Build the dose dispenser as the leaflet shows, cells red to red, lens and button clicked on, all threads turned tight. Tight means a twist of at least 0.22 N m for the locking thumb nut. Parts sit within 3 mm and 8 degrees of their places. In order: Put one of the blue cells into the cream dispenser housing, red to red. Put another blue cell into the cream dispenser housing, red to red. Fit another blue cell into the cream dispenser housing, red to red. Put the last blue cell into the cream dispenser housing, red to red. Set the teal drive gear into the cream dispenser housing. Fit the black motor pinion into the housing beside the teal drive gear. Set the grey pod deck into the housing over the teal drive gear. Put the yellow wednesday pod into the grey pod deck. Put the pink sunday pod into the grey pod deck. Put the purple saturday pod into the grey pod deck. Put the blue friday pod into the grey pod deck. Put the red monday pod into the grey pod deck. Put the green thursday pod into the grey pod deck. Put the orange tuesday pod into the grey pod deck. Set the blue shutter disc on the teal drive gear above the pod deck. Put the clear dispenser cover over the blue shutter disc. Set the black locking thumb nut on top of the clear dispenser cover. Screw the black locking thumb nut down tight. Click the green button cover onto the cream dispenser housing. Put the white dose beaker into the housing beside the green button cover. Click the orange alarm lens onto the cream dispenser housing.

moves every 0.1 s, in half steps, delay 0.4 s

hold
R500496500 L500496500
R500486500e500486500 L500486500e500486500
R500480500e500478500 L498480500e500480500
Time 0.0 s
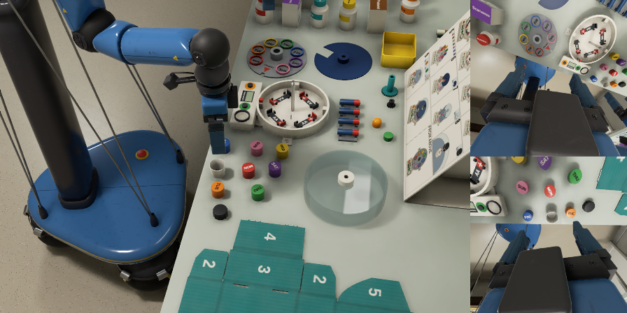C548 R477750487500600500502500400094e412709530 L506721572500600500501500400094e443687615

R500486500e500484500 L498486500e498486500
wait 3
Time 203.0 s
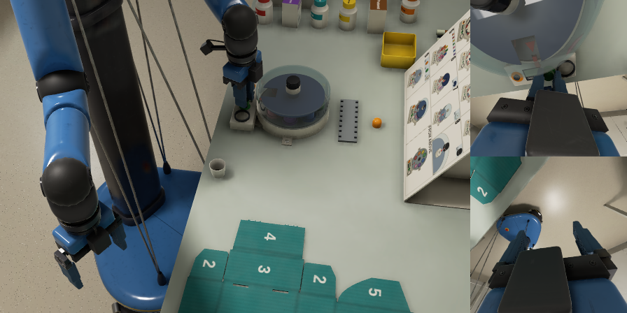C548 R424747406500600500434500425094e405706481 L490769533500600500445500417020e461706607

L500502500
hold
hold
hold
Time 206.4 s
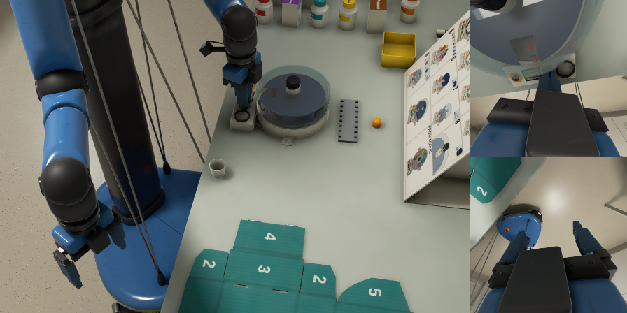C548 R424747406500600500434500425094e404706481 L490770532500600500445500417003e461706606

hold
L500498500
hold
L500496500
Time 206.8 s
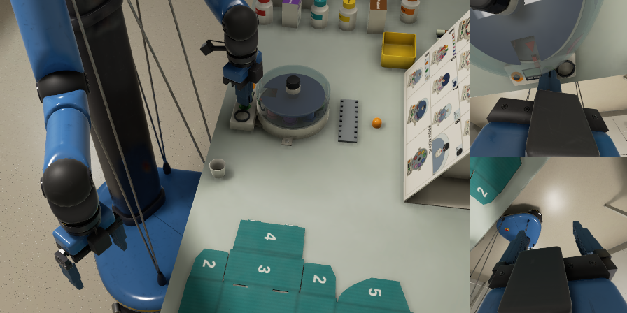C548 R424747406500600500434500425094e405706481 L490769533500600501445500417003e461706606

L500474500
L500448498
L495428487
L489422472500500500540
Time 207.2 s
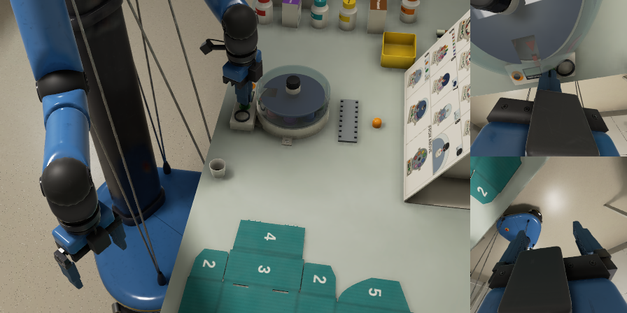C548 R424747406500600500434500425094e404706481 L490768533500600501445500417003e461706606

L482442443500498500540
L475468420500498500540
L470486408500498502540
L467496405500498502538
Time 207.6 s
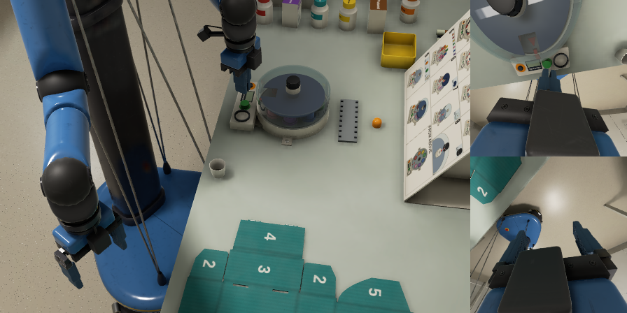C548 R424747406500600500434500425094e405706481 L489754529500600500445500417003e463707604

L467500405500498500500
L468502407
L468512409498498500500
L470524417
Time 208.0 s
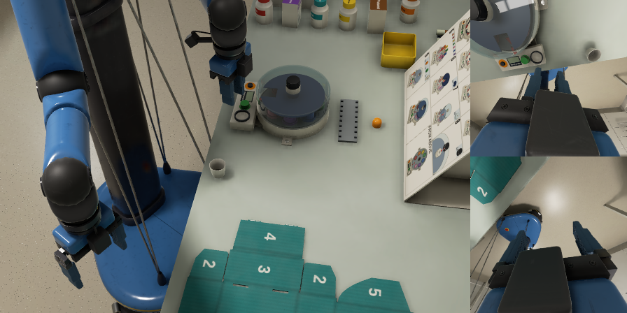C548 R424747406500600500434500425094e405706481 L483750510500600501446500416045e469709586

L478544440
L487560464500498500500
L497560486
L500548498
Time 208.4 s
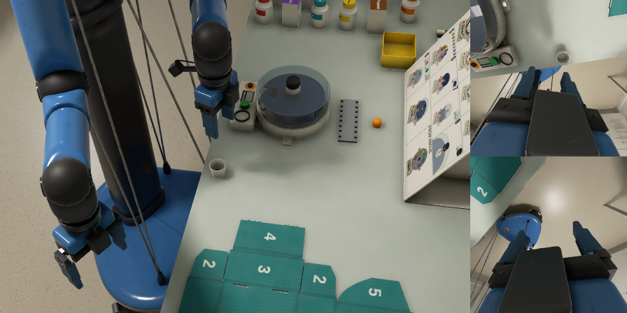C548 R424747406500600500434500425094e405706481 L476753490500600501447501415054e471708568

L501526504
hold
L500500500
hold
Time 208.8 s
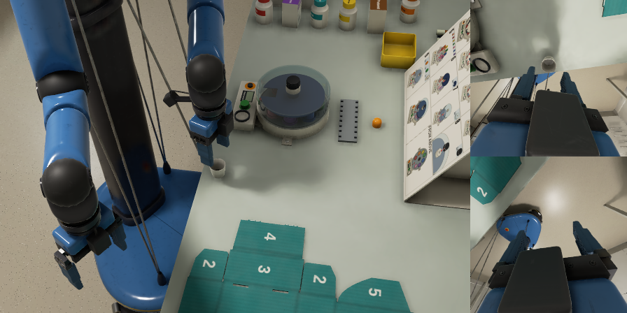C548 R424747406500600500434500425094e404706481 L474765485500600501448501414054e470707564

L500504500
L502522500
L502542500
L502544500
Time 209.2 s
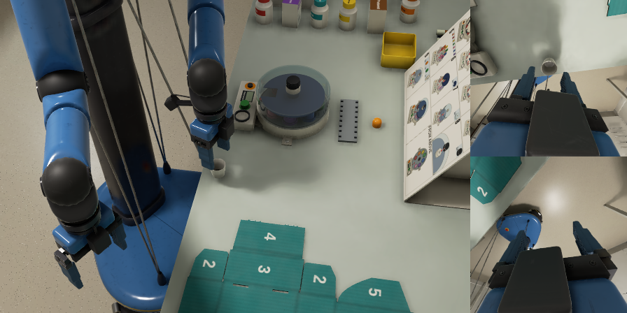C548 R424747406500600500434500425094e405706481 L474766485500600501448501414054e470707565

L500538500
L500522500
hold
hold
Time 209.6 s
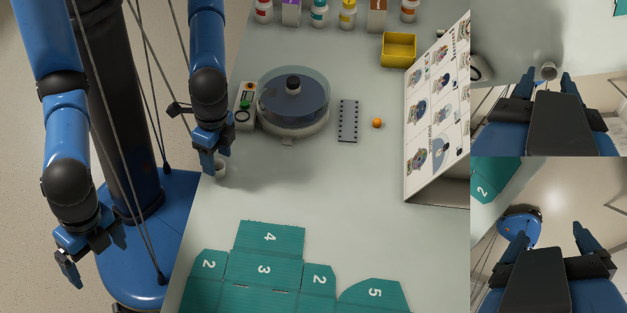C548 R424747406500600500434500425094e405706481 L474773485500600501448501415054e471707564

L498500500500500500479
hold
L500498500
hold
hold
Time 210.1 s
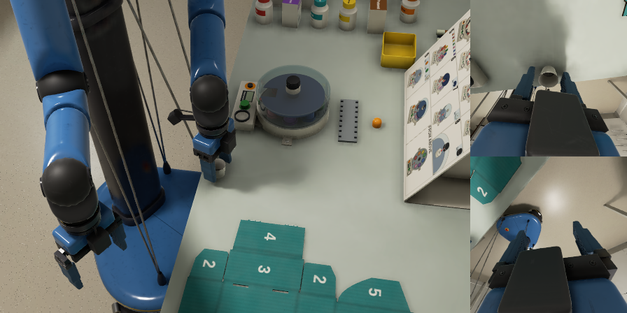C548 R424747406500600500434500425094e405706481 L474776485500600501448501415054e471707564

hold
hold
hold
L500472500
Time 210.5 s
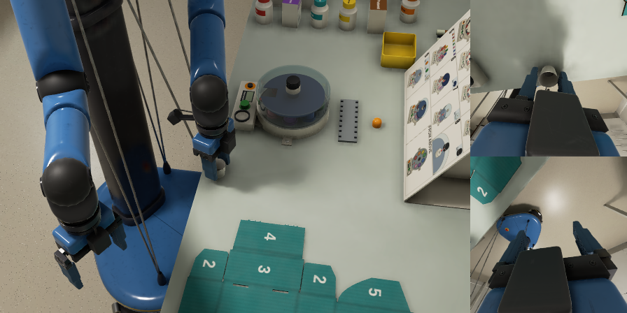C548 R424747406500600500434500425094e405706481 L474776485500600501448501415035e471707564

L500442500
L500420500
L501406504
L507404519500502500500
L515416538
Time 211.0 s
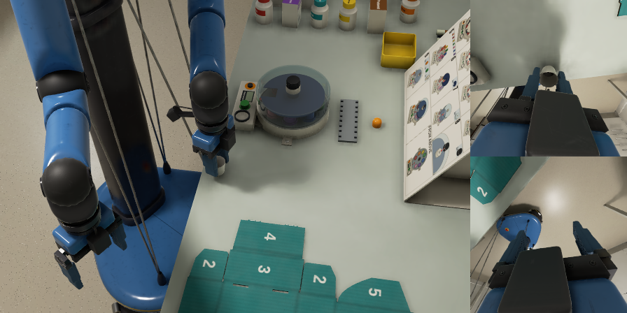C548 R424747406500600500434500425094e405706481 L474770485500600501448501415035e471707564

L523444564
L533472587500502502500
L535490599
L536502600502502500500
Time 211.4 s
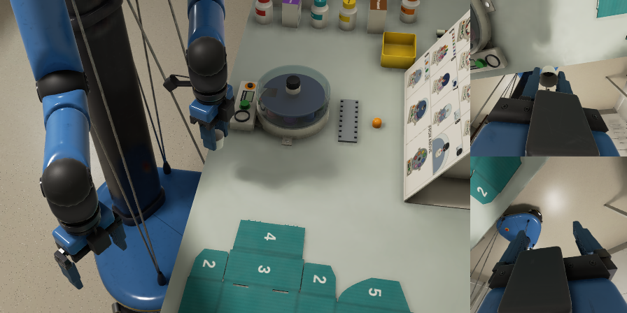C548 R424747406500600500434500425094e404706481 L476749489500600500447500415035e471707567

L535516597
L531530587502502500500
L520550561
L512566532500502498500
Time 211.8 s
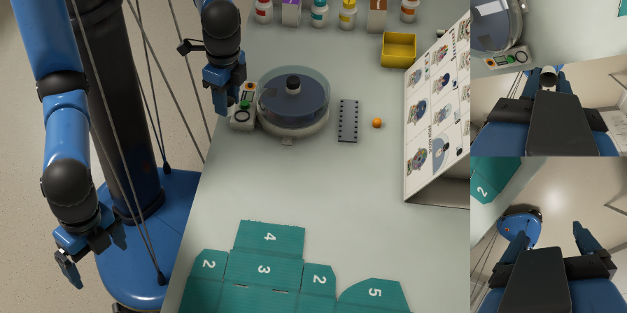C548 R424747406500600500434500425094e404706481 L483746509499600500446500416035e469709585

L505564513
L501550504
L500528502
hold
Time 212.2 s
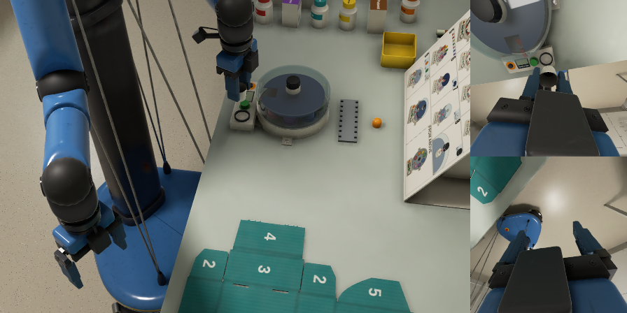C548 R424747406500600500434500425094e404706481 L488756523500600500445500417035e465708599

hold
hold
L500510500
L500520500
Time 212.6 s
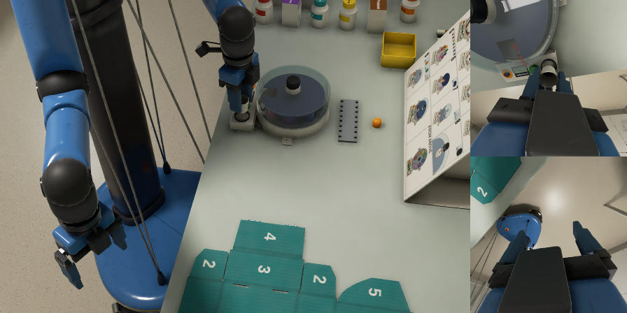C548 R424747406500600500434500425094e404706481 L489764524500600500445500417035e465707600

L500518500
L500512500
L500510500
L500508500
L500508500
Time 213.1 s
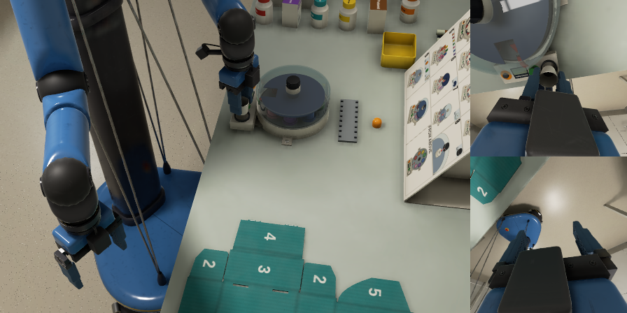C548 R424747406500600500434500425094e404706481 L488766524500600500445500417035e465707600

L500508500
hold
hold
L500500500
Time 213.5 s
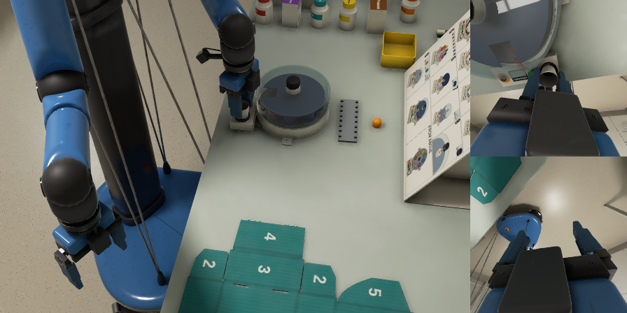C548 R424747406500600500434500425094e405706481 L489769524500600500445500417035e465707600

hold
L500500500500500500512
hold
hold
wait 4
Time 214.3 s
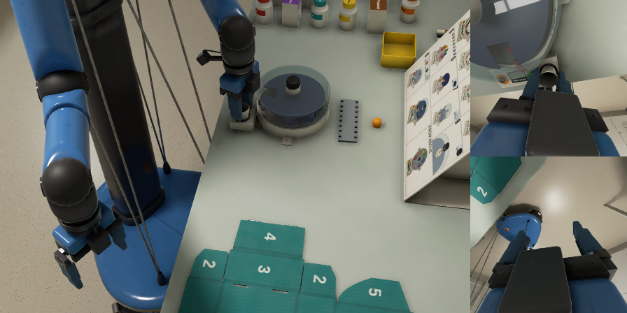C548 R424747406500600500434500425094e405706481 L489769524500600500445500417035e465707600

hold
L500472500
L502444500500500500493
L512428499
L528422497
L557438497
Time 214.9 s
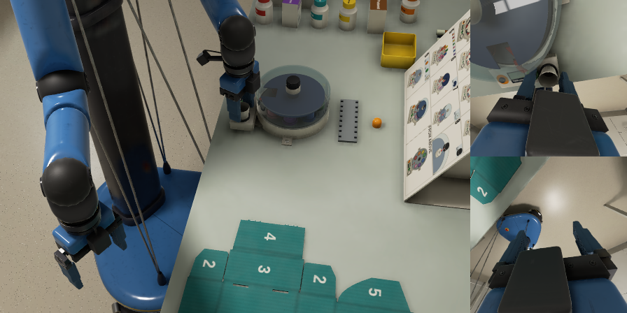C548 R424747406500600500434500425094e405706481 L489769524500600500445500417047e465707600

L583464495502498500500
L595484494
L599496493
L601502493500498500500
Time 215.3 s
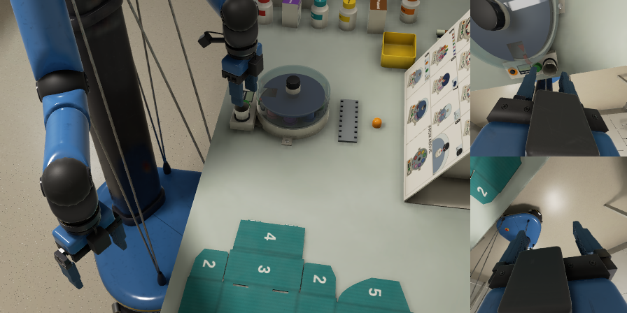C548 R424747406500600500434500425094e405706481 L493753523500600500445500417047e465708596

L601502493
L599500493
L599500493
L601500493501498498500
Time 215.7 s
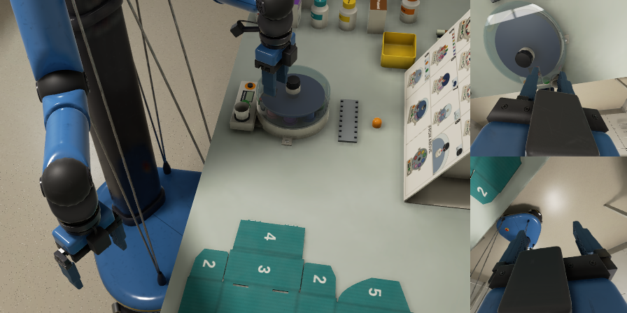C548 R424747406500600500434500425094e404706481 L514750522499600500446500416040e470709584

L601500493
L601502493
L599504493
L591520495500498498500
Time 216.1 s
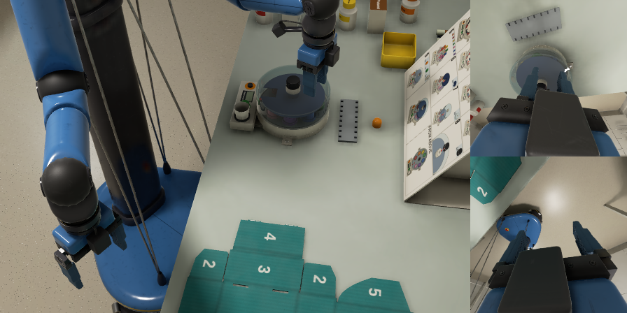C548 R424747406500600500434500425094e404706481 L536750521499600500446500416040e482707573

L581540495
L553558498
L522566499
L506562499
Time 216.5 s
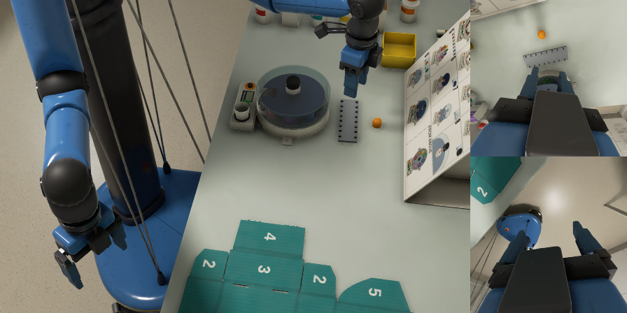C548 R424747406500600500434500425094e404706481 L559751519499600501447500415040e497703565

L500548500
L498526500
hold
hold
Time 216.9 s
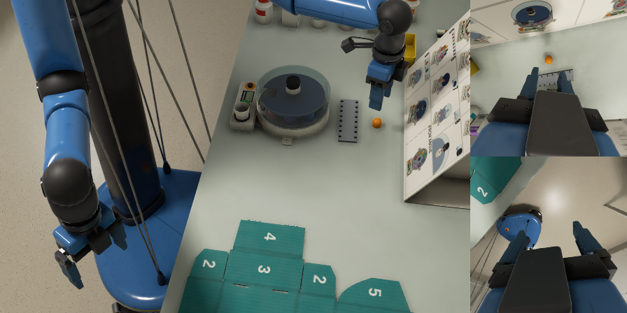C548 R424747406500600500434500425094e405706481 L569764519499600501448500415040e503700562

L500522500500498500500
L500546500
L500548500
L500538500
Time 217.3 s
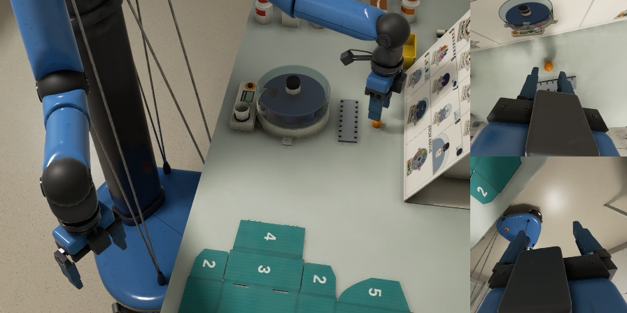C548 R424747406500600500434500425094e404706481 L569769519500600501448500415040e503700562

L500520500
hold
hold
L500500502500500500472
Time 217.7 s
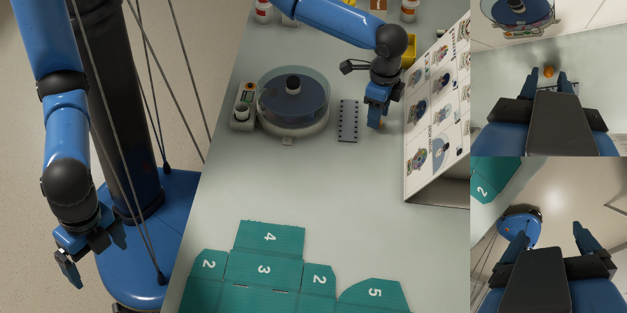C548 R424747406500600500434500425094e404706481 L569777519500600501449501414040e504699561

hold
L500498500
hold
hold
